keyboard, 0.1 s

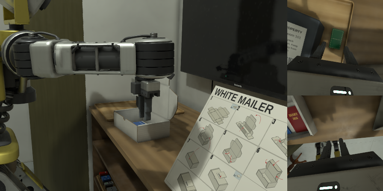R 6 277 912, 0 100 0, 47 0 -88, 26. L 45 353 1377, 31 95 9, 29 0 -96, 58. Base. Camera 414, 0 22 97, 100 -1 0

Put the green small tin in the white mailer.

L> d4 f9 w1
